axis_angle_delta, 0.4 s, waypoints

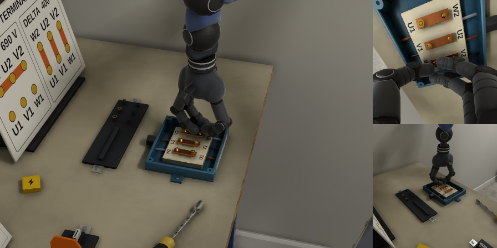R 668 -228 835, -1 -5 -100, 100 7 -1, 0, tips 0 -12 160, 15 11 162, -15 1 157. Base. Camera -25 680 1718, 50 -62 -60, -77 -64 2

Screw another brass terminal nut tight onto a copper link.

position: 0.6 0.2 0.2; rotation: 0.01 -0.01 1.00 43.5; gripper: 0.7; thumb: 0.0 -0.6 -0.1; index: 0.0 0.4 0.0; middle: 0.0 1.1 0.2
base: 0.0 0.0 0.0
